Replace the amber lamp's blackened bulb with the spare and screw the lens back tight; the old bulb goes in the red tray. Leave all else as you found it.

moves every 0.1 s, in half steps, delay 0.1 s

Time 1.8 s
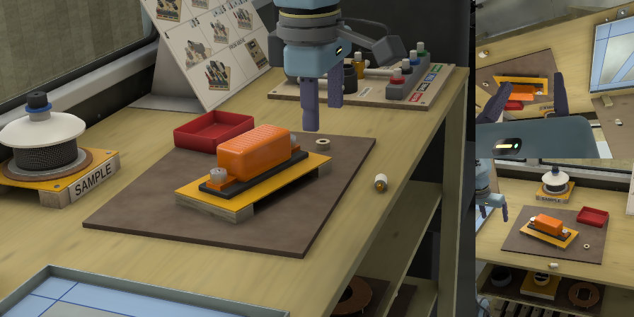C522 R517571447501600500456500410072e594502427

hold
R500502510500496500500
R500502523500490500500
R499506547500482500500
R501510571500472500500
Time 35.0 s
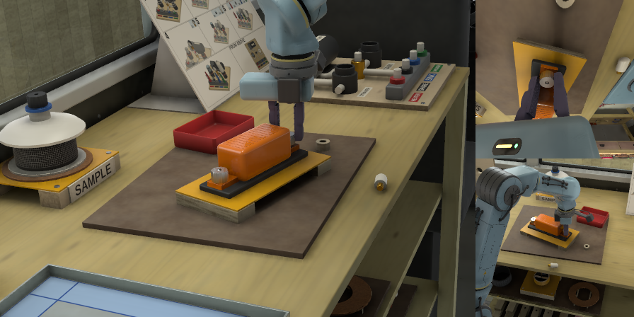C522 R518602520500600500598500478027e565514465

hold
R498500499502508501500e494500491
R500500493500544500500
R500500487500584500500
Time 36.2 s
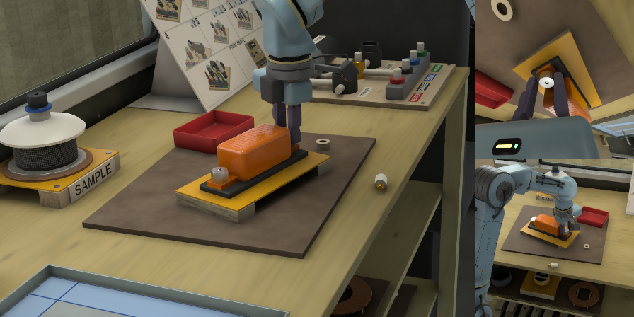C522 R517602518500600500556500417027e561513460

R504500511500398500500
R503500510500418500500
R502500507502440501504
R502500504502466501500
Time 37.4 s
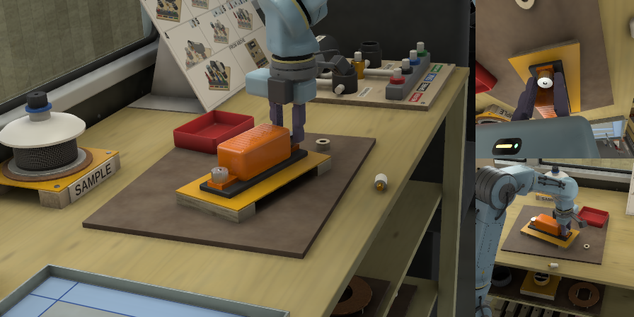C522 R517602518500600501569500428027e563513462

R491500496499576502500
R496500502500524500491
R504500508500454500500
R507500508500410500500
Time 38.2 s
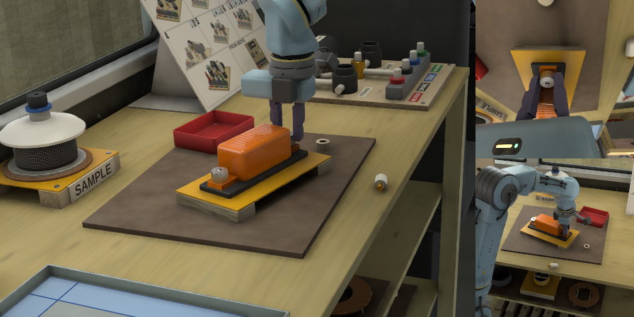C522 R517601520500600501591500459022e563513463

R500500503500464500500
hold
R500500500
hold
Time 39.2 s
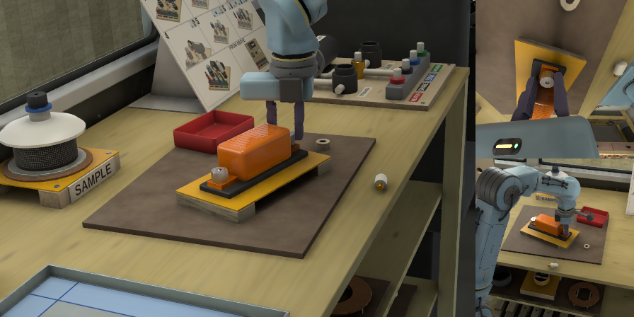C522 R518601520500600500598500480027e565514465

R500502493500566500500
R498502489500596500500
R497500488499604502500
R493500490499602502500
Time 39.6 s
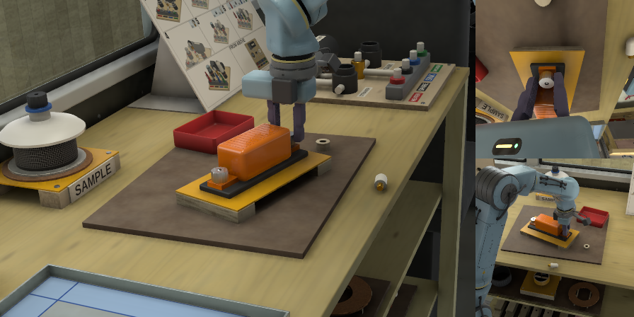C522 R518602519500600500582500443027e563513462

R492500494500584500500
R493500500498550499491
R501498506500484500500
R506500509500424500500
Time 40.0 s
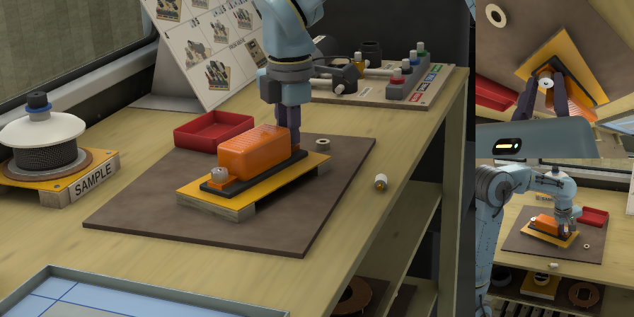C522 R516602518500600500536500407026e560513460

R508500509501400498500
R507500510501394498500
R504500511500406500494e509502512
R501500508500426500510
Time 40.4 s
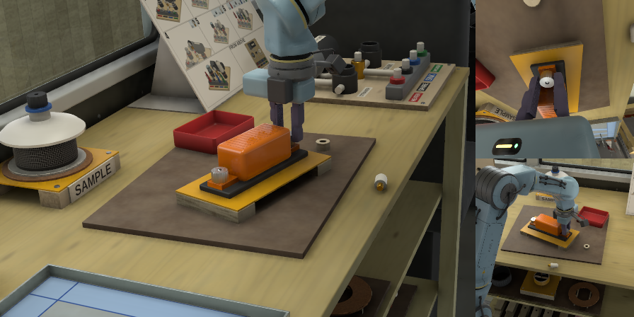C522 R517601519500600500585500447022e563513463

R501500506500456500504
R500500503500482500500
R500500497500524500500
R500500490500570500500
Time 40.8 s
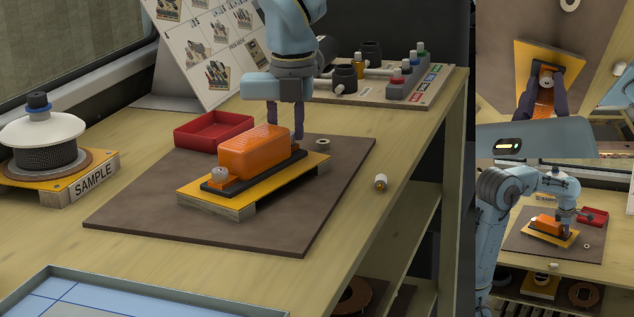C522 R518601521500600500598500481026e564514465

R500500487500598500500
R497500488500604500500
R493500490500600500500
R492500494500582500500
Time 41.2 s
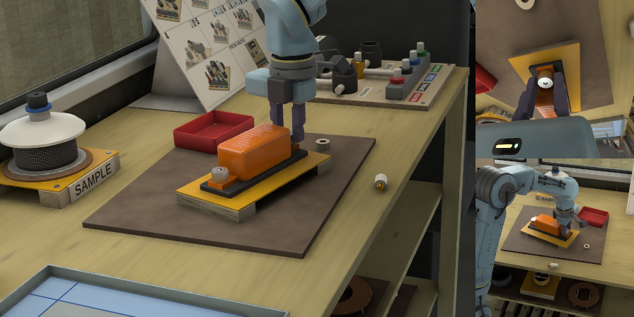C522 R517602518500600500568500427026e562513461

R493500500500550500492
R499500504500482500500
R507500508500424500500
R507500508500400500500
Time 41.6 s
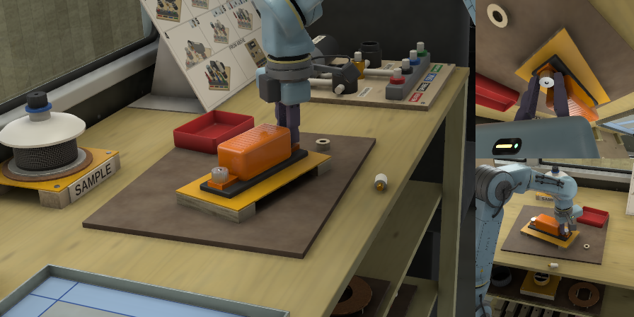C522 R516601518500600500543500410023e560513460

R506500509500396500500
R504500511500406500494
R501500508502428501510
R501500506502456501504
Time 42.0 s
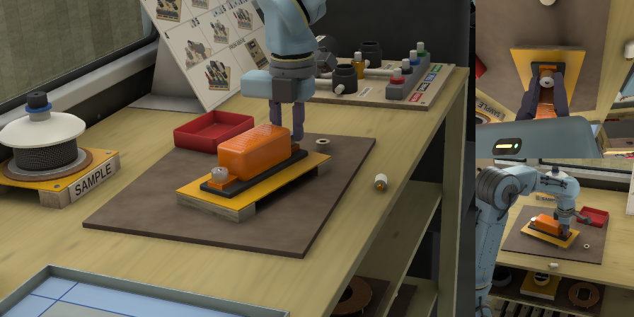C522 R517601520500600500592500462023e564514464

R500500503500482500500
R500502497500524500500
R502502491500570500500
R500500487500598500500
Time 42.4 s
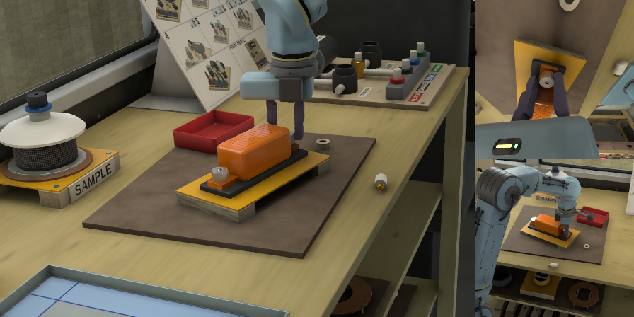C522 R518602520500600500597500474027e565514465

R496500489500604500500
R492500491500598500500
R492500494500582500500
R496500499500550500492
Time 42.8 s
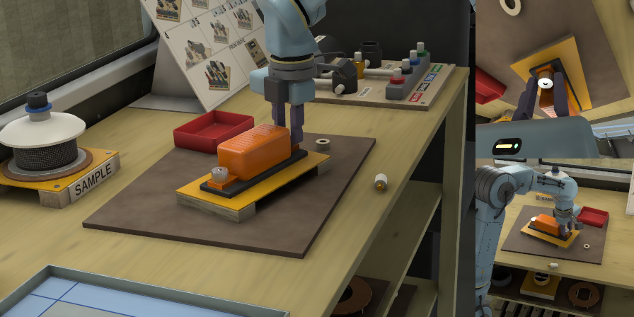C522 R517602518500600500554500416027e562513461

R499500504500484500500
R505500506500424500500e508502509
R507500508500398500500e513500512
R506500509500396500500
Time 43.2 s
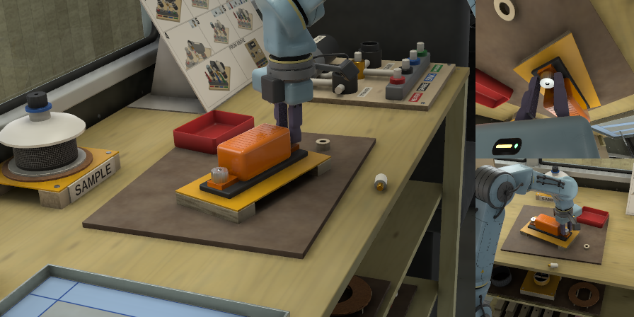C522 R517602518500600500559500419023e561513461

R504500508500406500494
R502500507501428498510
R502500504501454498504
R500500503500482500500
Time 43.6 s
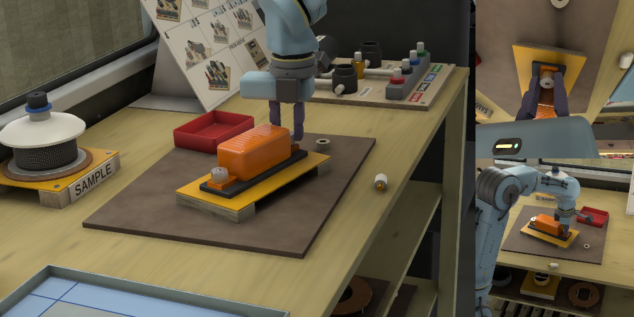C522 R518602520500600500596500473023e564514464

R500500497500524500500
R500500490500570500500
R500498487499596502500
R496500489499604502500
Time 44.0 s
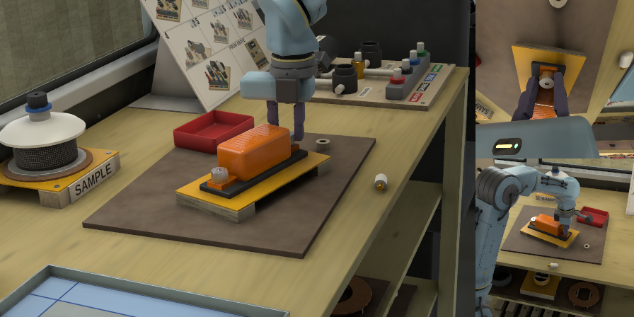C522 R518602519500600500591500459027e564513463

R493500492500600500500
R492500494500584500500
R496500499500548500492
R499500504500482500500
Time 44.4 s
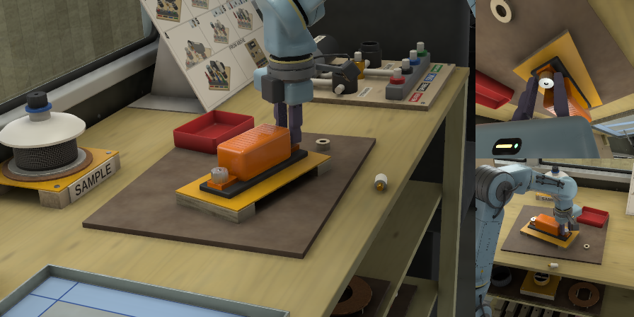C522 R517601518500600500542500409027e561513460

R504500508500424500500
R508500509500398500500
R507500510501396498500
R504500511501408498495
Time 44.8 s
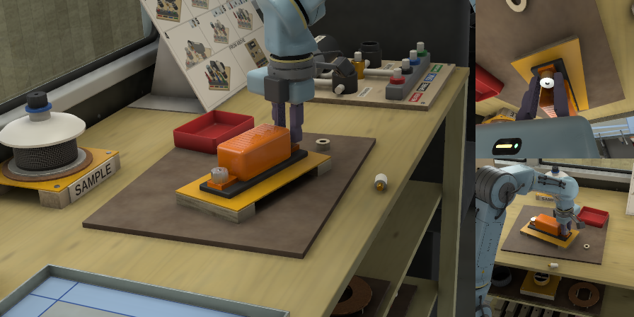C522 R517601519500600500573500432022e563513462

R503500510500426500500
R501498506500454500500
R500494503
R502492501
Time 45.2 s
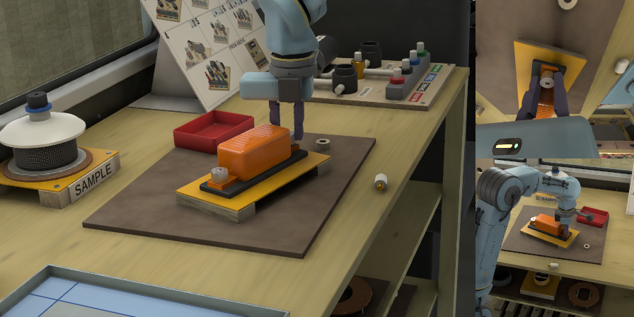C522 R518601520500600500598500480022e565514465

hold
hold
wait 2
R500498500
R498502499500506500510
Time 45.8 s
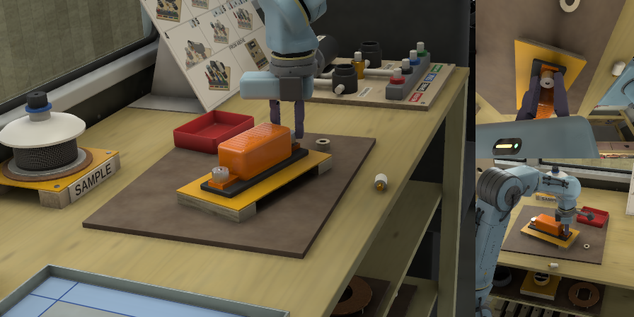C522 R518601521500600500598500481022e565514465

R499502494500544500505
R501500488499584502500
R500500487499602502500e484496475
R496502489500604500500
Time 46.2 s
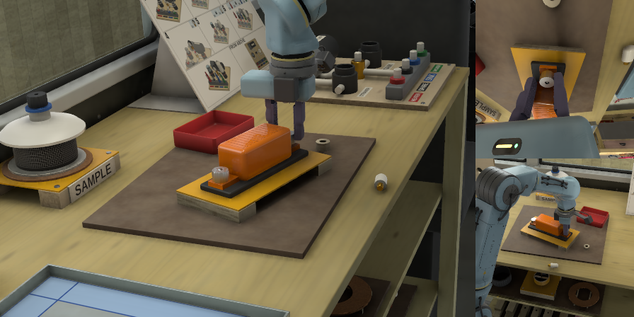C522 R518601519500600500587500451027e564513464

R492502491500594500500
R494500498500574500500
R496500502500524500491
R502500504500454500500
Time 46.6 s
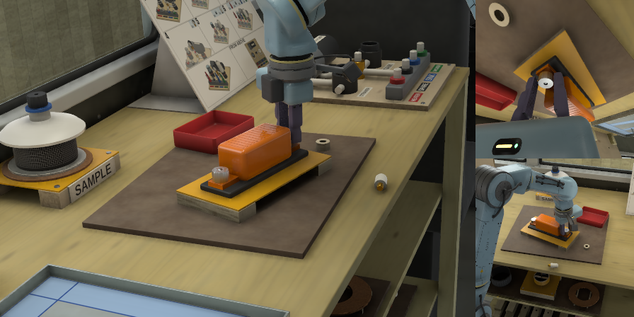C522 R517601518500600500536500407027e560513460

R507500508501410498500
R507500510501394498500
R506500509500398500494
R504500508500416500500
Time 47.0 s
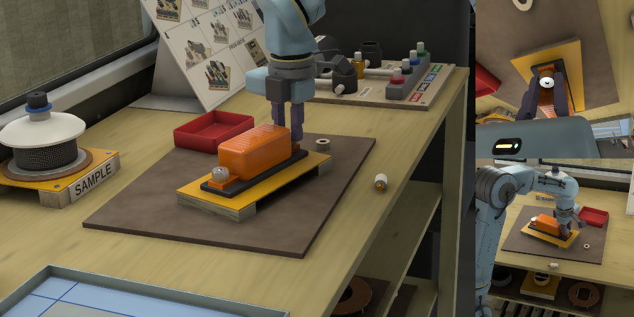C522 R517601519500600500578500437023e563513462

R502500507500440500510
R502500504500466500504
hold
hold
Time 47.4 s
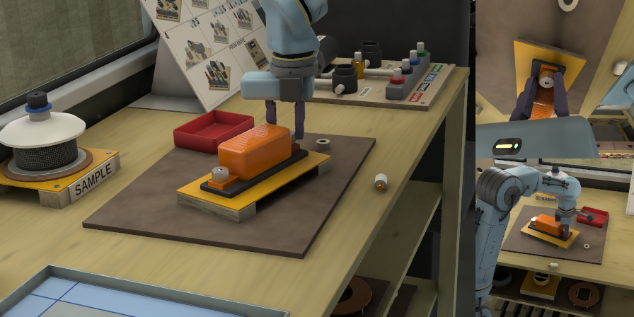C522 R518601521500600500598500480031e565514465

R498500499500508500500
R499500494500544500500
R500500490500584500500
R498500486500604500500
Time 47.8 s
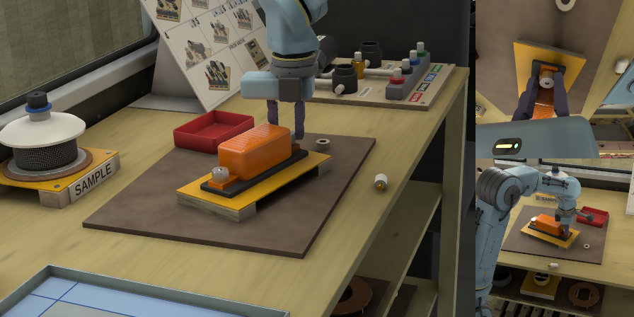C522 R518601520500600500595500468027e565513464

R494500488500604500500
R493500492500594500500
R492500497499574502500
R496500502500524500492
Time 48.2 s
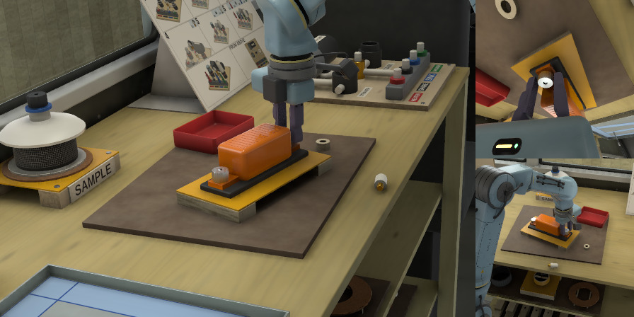C522 R517601518500600500548500412027e561513460

R502500507500454500500
R507500508500410500500
R506500509500396500500e513500512
R506500509501398498500
